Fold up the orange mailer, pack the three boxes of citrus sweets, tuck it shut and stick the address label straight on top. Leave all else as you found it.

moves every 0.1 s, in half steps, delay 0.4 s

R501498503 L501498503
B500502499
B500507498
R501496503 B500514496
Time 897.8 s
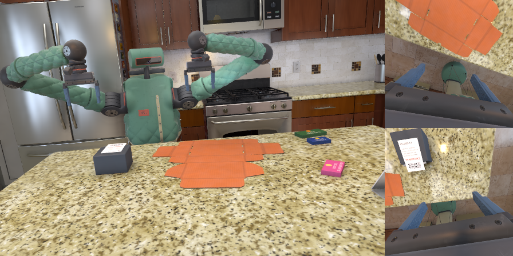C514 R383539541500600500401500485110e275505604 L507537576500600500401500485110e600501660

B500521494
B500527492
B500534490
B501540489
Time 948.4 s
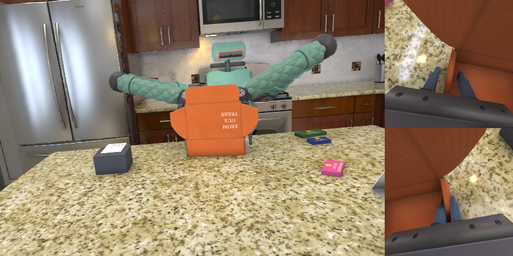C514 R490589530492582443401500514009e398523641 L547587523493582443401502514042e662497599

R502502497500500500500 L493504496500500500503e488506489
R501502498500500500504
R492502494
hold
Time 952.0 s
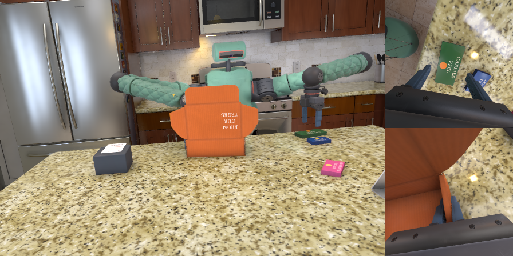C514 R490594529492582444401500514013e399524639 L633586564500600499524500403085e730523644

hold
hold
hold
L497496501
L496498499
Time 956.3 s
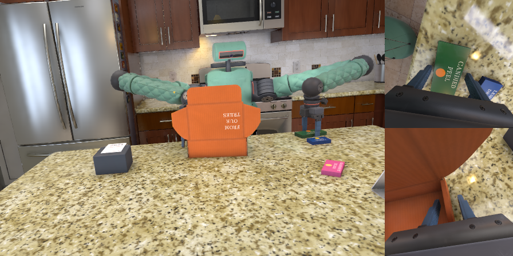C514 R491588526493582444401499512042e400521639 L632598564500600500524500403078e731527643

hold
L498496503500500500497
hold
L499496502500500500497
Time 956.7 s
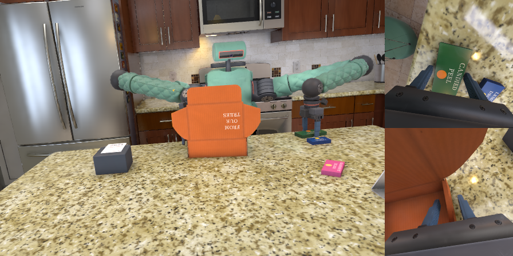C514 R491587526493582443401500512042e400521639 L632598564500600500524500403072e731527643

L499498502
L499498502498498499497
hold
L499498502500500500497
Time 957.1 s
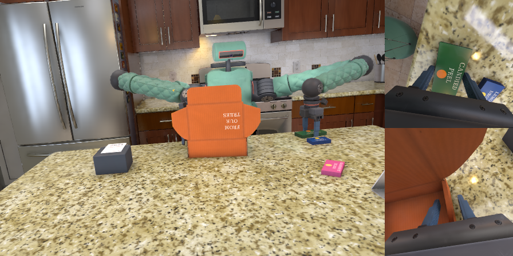C514 R491587526493582443401500512042e400521640 L632598564499600500524500403066e731527643

hold
hold
hold
hold
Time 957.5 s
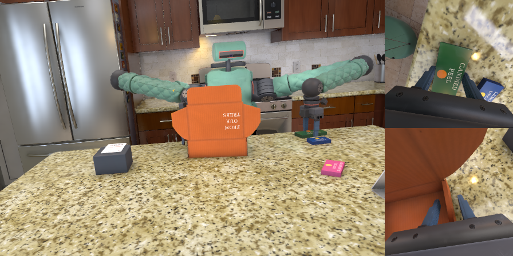C514 R491587526493582443401500512042e400521639 L632598564500600500525500403062e731527643

hold
hold
R496498502
hold
R496498502
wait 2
R500458524 L497454501500502500500e490480493
R500420543498496499497 L492414497500508500500e484468492
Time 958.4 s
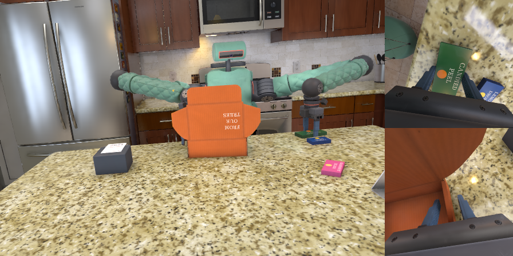C514 R491588526493582443401500512042e400521640 L632598564500600500524500403061e731527643

R487400547498472499500 L469404486500532500500e467456470
R470410537499446497500 L445428470500558500500e449456446
R458426522498434496497 L434456455498570499500e440464432
R457442514496432495500 L437478454498568499500e441478433
R461448507498430496497 L442488458500566500500e443488435
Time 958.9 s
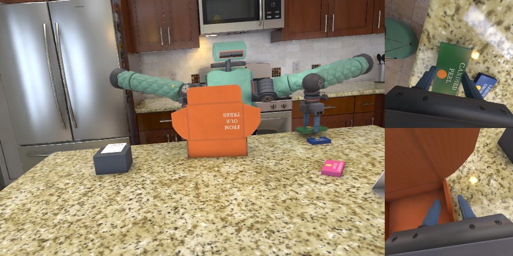C514 R491577532495582442400500509039e396517647 L631587563499600500520500402061e728522642

R463446504498430496500 L443488459500568500500e443488437
R467450499495430497500 L442486461500568500500e441490438
R468458483495428497500 L440486460499568502500e440492440
R473472465497428498500 L440486460499570502500e438496441
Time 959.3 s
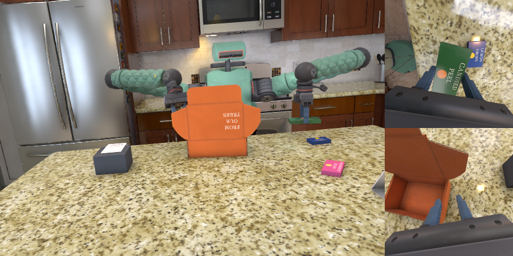C514 R483563536524580446407502462033e384523661 L618579554500600500471500404061e718516630

R477482448497426498507 L440486457498572499500
R480488430497420498500 L436486452498576499500
R482490430496428495500 L427486451500580500500e423504435
R492494458498456496500 L414484452500582500500e411502432
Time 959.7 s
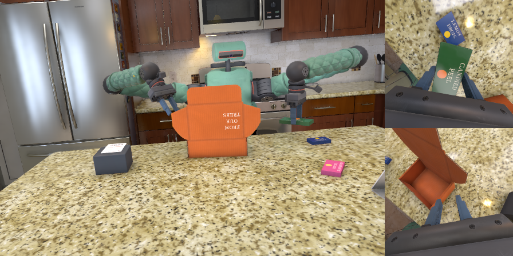C514 R476553534550579463438503421033e383531659 L606577545500600500428500430061e706513619

L401484464499572502500e404504432
R502492508497498501500 L386484486499548502500e400502437
L379488500497526501500e395500441
L377496506498510499500e393498447
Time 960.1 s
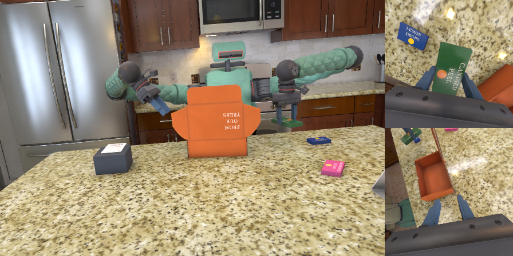C514 R471552519564576492486502401040e394536641 L591575534500600501402500480061e691513607

L378500509e393500451
L377500511e389500456
L380498513499500502500e391500462
L378496516e387502464
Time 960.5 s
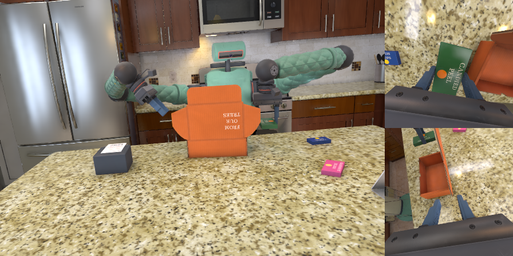C514 R471551520565576493488501401040e394536641 L567573530500600500401500511061e672511597

R502494504 L381494516e384506467
L378498516e379510471
L384502511e382516475
L390510505e384520479
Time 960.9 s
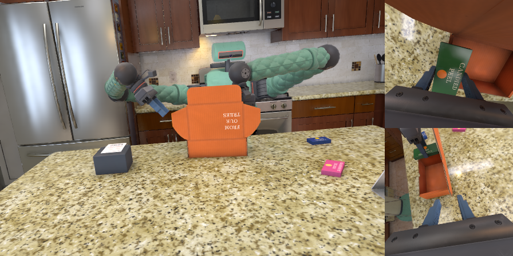C514 R471552519564576494488502401040e394536641 L540573532500600500401500512061e651509590

L415516500
L457510500
L492500502
hold
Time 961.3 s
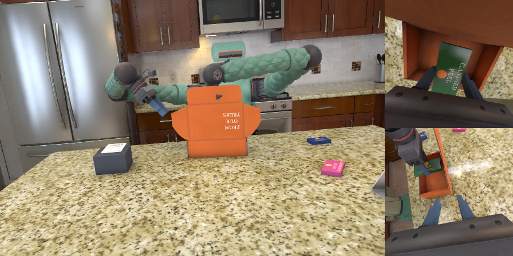C514 R471552519564576493488501401040e395536641 L514574534500600500401500512061e628509586

hold
hold
hold
L503498499
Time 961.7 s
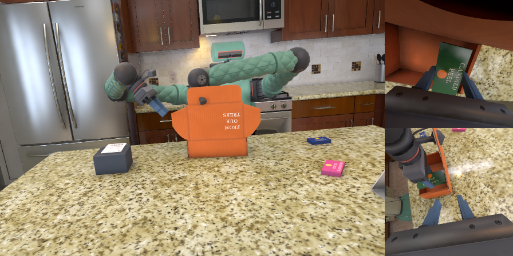C514 R471552519564576493488501401040e395536641 L506577534500600500401500512061e623510585

R504496501 L504498501
hold
hold
hold
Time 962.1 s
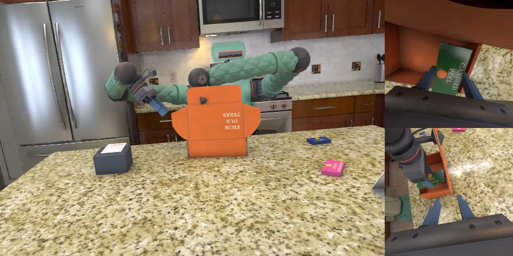C514 R470552520564576493488501401040e394536641 L505577534500600500401500512061e623510585

L502498494
L502504489500498500500
L503534492
L502562497
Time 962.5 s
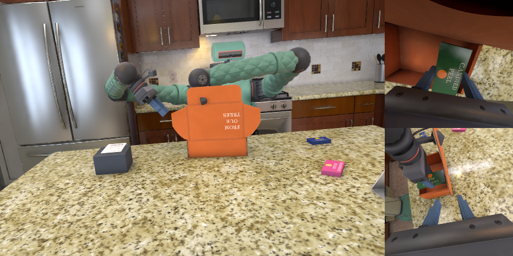C514 R471551519564576493488501401040e395536641 L506577534500600500401500512061e623510585

L503578499
L503576502e484546484
L502556504
L502530504500500500507
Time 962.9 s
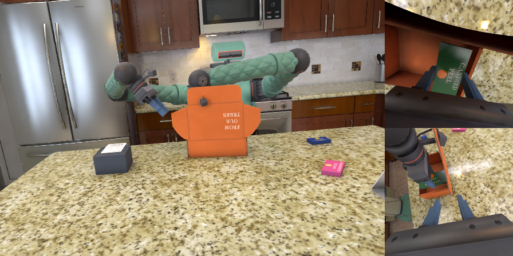C514 R471551519564576493488501401040e395536641 L506582532500600500401500511061e622515583

hold
L503500502
hold
L502498501
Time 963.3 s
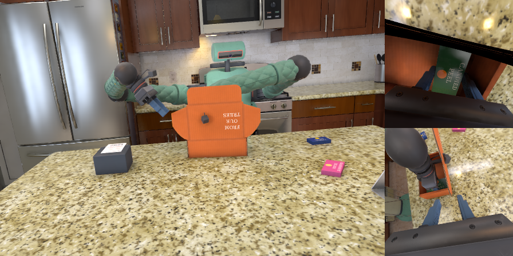C514 R471552519564576494488502401040e395536641 L506596532500600500401500511061e622519582

hold
R502496501
hold
hold
hold
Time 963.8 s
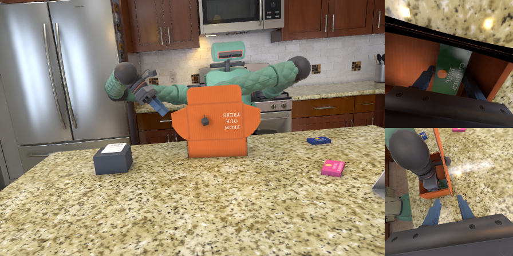C514 R471552519564576493488501401040e395536641 L506597532500600500401500511068e622520581

hold
L503496502
hold
L503496502
L503496502
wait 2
L503450502
L503404502
L513384502e495460514
L532400503
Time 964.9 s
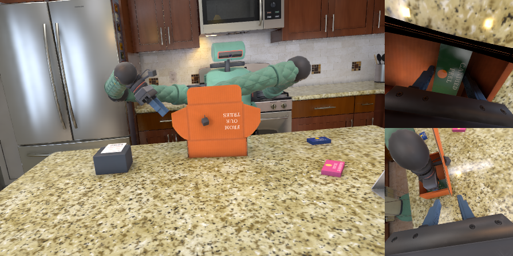C514 R471551519564576493488501401040e395536640 L506597532500600500401500511068e622520581

L572438498
L611476493
L638496490e603512509
L638498492e602508516
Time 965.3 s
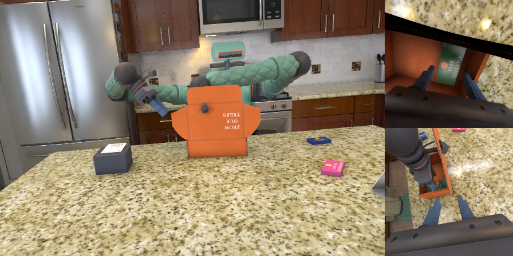C514 R471551519564576493488501401040e395536641 L508579532500600500401500511068e625510585

L633494496e597514518
L632494495e595518521
L632496495e592518524
L635498493e592520529
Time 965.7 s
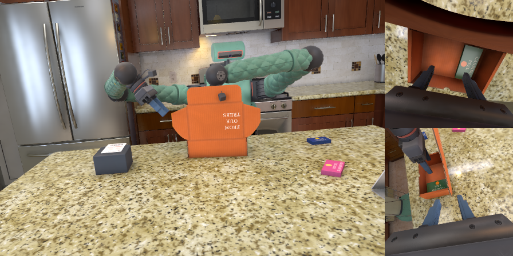C514 R471552519564576494488502401040e395536640 L531574530500600500401500511068e648509589

L630496490500496500500e585524529
L629498481500486500500e573522528
L611500462500460500500e545514519
L591502441500432500503e515512503
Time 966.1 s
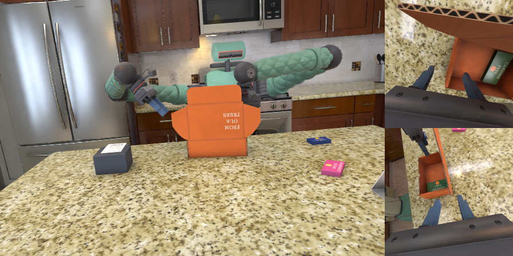C514 R471551519564576493488501401040e395536641 L555574529500600500401500511068e665511594

L562502426501414498500e486508488
L542506424501408498505e466504479
L533506423500406500500e456506472
L533504423500406500500e453506473
